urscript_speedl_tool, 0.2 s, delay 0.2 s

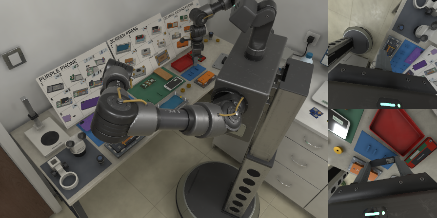R 193 1062 1339, 0 100 0, -7 0 100, 68. L -172 862 666, 0 100 0, -85 0 53, 0. Base. Camera 1967, 0 75 66, 100 0 0

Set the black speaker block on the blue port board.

speedl(in_tool([0.006, -0.007, 0.000, 0.00, 0.00, 0.00]), a=5) # right
rq_move(117) # right
speedl(in_tool([0.000, 0.000, 0.000, 0.00, 0.00, 0.00]), a=5) # left
rq_move(255) # left
set_base([0.000, 0.000, 0.00])
